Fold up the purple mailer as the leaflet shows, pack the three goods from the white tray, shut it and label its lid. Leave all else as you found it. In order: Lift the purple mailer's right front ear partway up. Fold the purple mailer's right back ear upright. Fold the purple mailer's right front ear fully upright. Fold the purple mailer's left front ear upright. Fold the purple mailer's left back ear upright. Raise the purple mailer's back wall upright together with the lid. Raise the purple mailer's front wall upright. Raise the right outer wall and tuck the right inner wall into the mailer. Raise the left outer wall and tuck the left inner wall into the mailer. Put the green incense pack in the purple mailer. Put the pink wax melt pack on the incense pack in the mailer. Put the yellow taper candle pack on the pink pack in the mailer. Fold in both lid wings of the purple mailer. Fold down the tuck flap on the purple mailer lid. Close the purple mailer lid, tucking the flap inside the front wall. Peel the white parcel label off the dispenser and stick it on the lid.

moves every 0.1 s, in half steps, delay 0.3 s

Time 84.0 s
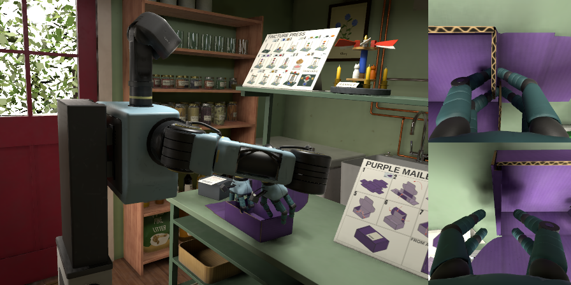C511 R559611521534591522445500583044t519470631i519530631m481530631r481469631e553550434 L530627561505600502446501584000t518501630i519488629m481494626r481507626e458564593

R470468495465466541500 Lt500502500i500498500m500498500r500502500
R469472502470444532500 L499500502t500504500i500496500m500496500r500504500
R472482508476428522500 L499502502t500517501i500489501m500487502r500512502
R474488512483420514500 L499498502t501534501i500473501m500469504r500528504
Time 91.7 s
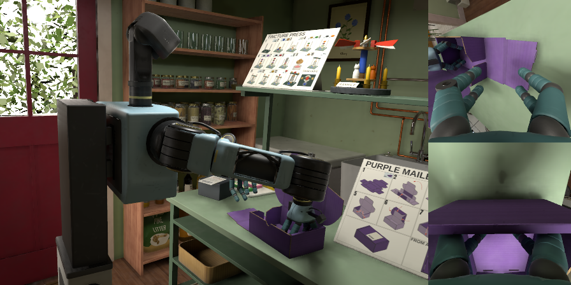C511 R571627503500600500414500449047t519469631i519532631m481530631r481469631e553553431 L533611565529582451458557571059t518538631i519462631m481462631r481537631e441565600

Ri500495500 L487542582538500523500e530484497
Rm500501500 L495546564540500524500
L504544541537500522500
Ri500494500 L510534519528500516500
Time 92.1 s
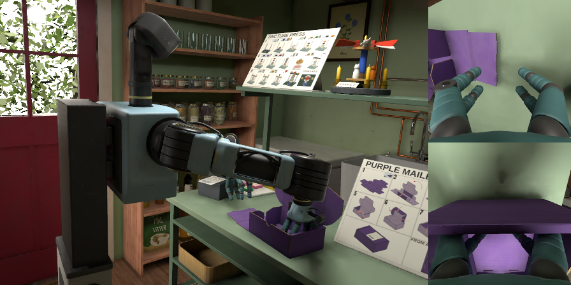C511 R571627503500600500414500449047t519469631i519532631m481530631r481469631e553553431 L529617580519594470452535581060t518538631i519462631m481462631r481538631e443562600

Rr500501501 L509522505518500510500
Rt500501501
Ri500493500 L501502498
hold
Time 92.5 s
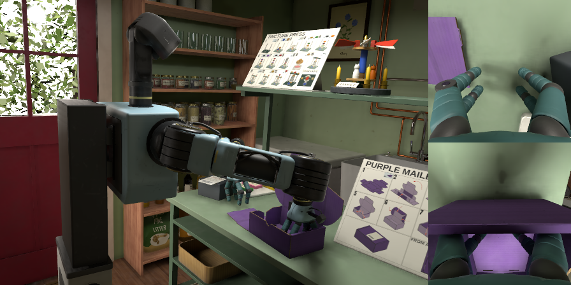C511 R571627503500600500414500449047t519469631i519532631m481531631r481469631e553553431 L528624589507599488449514585060t518538631i519462631m481462631r481538631e449561599

Rt500501500
Ri500492500
Rr500501500
L500502500
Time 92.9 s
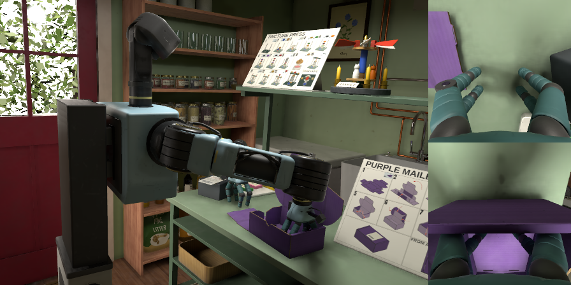C511 R571627503501600500414500449047t519469632i519532631m481531631r481469631e553553431 L529626590504600494449507586060t518538631i519462631m481462631r481538631e451561598

Ri500491499
L500502500
Ri500490499
Rr500501500
Rm500500501
Rt500501500i500497500
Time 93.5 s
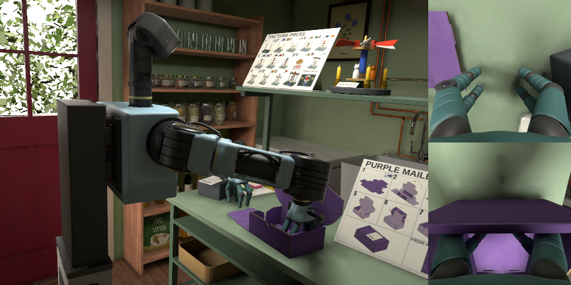C511 R571627503500600500414500449044t519469631i519529631m481531631r481470631e553553431 L529626590504600494449507586060t518538631i519462631m481462631r481538631e451561598

Ri500498500 L501500496497500500500
Ri500500501 L501496480481500489500
Ri500501500m500499501 L502490462462500477500
Ri500502500 L501484448445500466500
Ri500503500 L502482440439500463500
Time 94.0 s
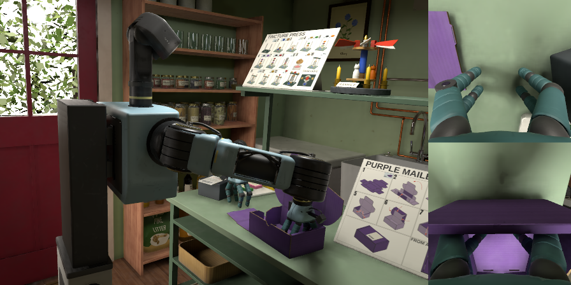C511 R571627503500600500414500449039t519470631i519525631m481531631r481470631e553553431 L529626589504600493449508586060t518538631i519462631m481462631r481538631e451561598

Ri500504501 L501482438435500462500
Ri500504501 L503484439435500462500
Ri500504501 L502486446444500467500
Ri500505501m500498501 L504488456456500472500
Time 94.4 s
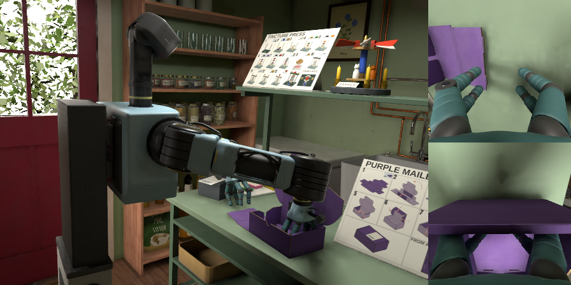C511 R571627503500600500414500449041t519470631i519527631m481531631r481470631e553553431 L530624580522591464454542578060t518538631i519462631m481462631r481538631e443565600

L506496466472500484500e488518492
Rt500500499i500506501r500499500 L511504469
Ri500507501 L512506474
Ri500507500m500498500 L513504476498500499500
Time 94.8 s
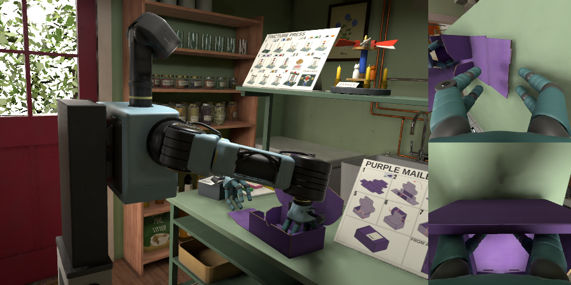C511 R571627503500600500414500449041t519470631i519527631m481531631r481470631e553553431 L530621571537570439464571561060t518538631i519462631m481462631r481538631e435571599

Rt500499500 L509500484498500499500
Rt500499501i500508500m500498500 L505494491497500497500
L504486493494500498500t501500501
L504476493493500496500
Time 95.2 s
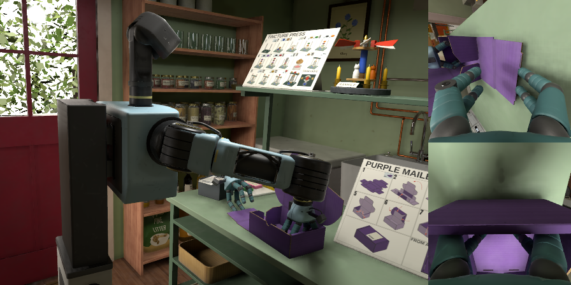C511 R571627503499600500414500449043t519470630i519529631m481531631r481469631e553553431 L532621567538567437466574558059t518538631i519462631m481462631r481538631e436572598

Ri500503501 L505464488493500496500
Ri500501501 L509456484491500495500t500497500
Ri500500501 L511452478491502495500r500497500
Ri500499501m500498501 L515452471491502495500t500496500
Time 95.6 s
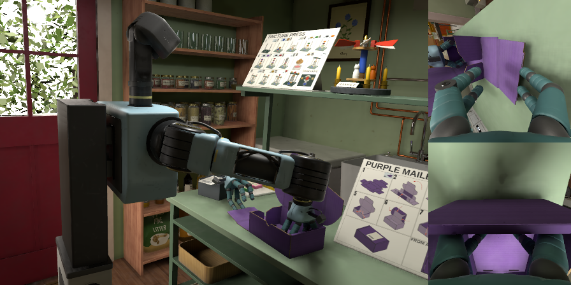C511 R571627503500600500414500449049t519470631i519534631m481531631r481469631e553553431 L532618567539565435467576556062t519540631i519462631m481462631r481540631e435572598

Rr500500501 L519456466r500496500
Ri500498501 L523460462t500497500
Ri500497501 L523468462t500497500
Ri500497500r500501500 L520478465500500500500t500498500
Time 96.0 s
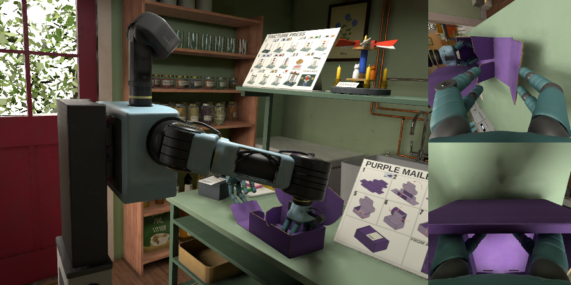C511 R571627503500600500414500449048t519469631i519534631m481531631r481469631e553553431 L534610564541561432469579553060t519539631i519462631m481462631r481539631e435571599

Ri500496500 L506492490512500508500
L490508515528500516500e511468512
Rt500501500i500495500 L478530534547500528500t500499500
L475546544559500536500t500501500
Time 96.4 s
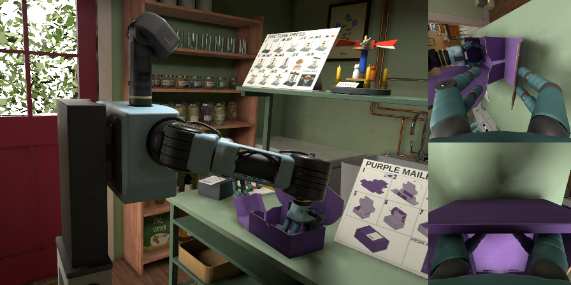C511 R571627503500600500414500449048t519469631i519534632m481530631r481469631e553553431 L537605558541561432469579553058t519537631i519462631m481462631r481537631e438570598

Ri500494499m500499500 L474548560556498533500t500501500r500501500
L477540575546498527500
Ri500493499r500502500 L478534587537498522500t500501500
L479532588533500520500
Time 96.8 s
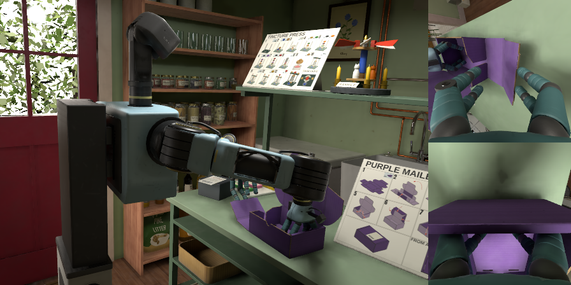C511 R571627503500600500414500449048t519469631i519534631m481530631r481469631e553553431 L533611564529582451459557571058t519537631i519462631m481462631r481537631e441565600

Ri500496500 L483538583534500522500r500501500
L491546574538500523500
Ri500499500 L501548554538500523500
L508542531535500520500
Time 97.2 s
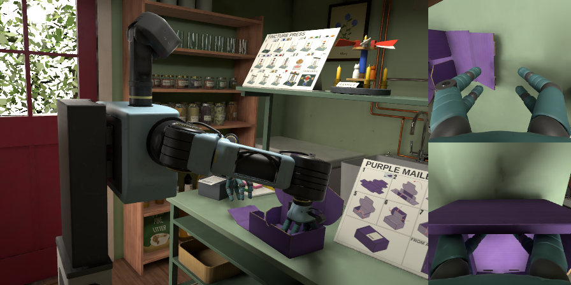C511 R571627503500600500414500449043t519470631i519529631m481531631r481469631e553553431 L530617577519593468452537580059t519537631i519462631m481462631r481537631e443562601

Ri500500501 L509528511524500513500
L506514502513500506500
Ri500501501
Rt500500501
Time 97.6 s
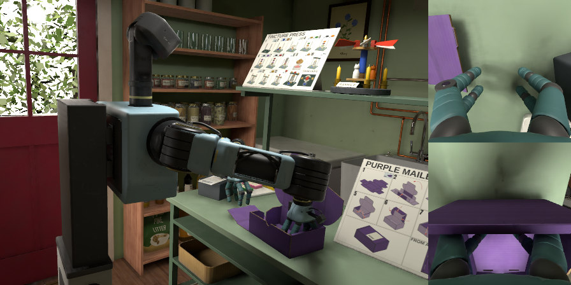C511 R571627503500600500414500449042t519470631i519528631m481531631r481469631e553553431 L529625588506599490449511585059t519538631i519462631m481462631r481538631e449561599

Ri500502501
hold
Ri500503500m500498500 L502500494
Rm500497500r500499500 L506502490502500501500
Ri500504500 L510502482503500503500
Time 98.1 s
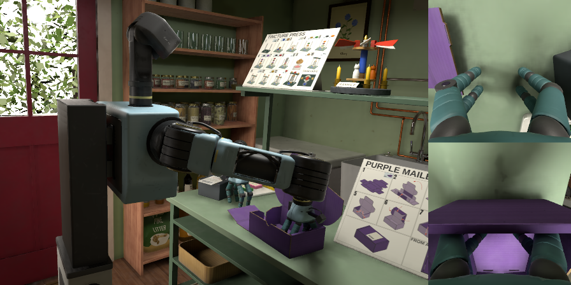C511 R571627503500600500414500449042t519470631i519528631m481531631r481470631e553553431 L529626589504600494449507586059t519538631i519462631m481462631r481538631e452561598

L513502479
Ri500504501 L516490472496500499500e515494495
Rt499499500 L524470457485500493500
L532450445476500485500
